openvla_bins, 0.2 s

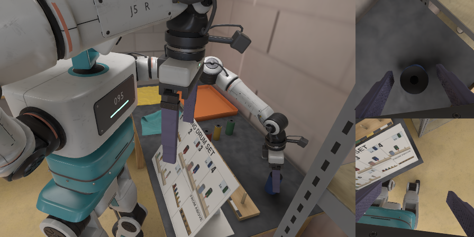R 5 33 451, -5 83 55, -29 52 -81, 128. L 383 241 850, 21 86 46, -34 51 -80, 84. Base. Camera 714, 5 -83 -55

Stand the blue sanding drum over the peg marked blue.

128 128 128 128 128 128 255 129 137 133 128 128 128 167 128 128 128
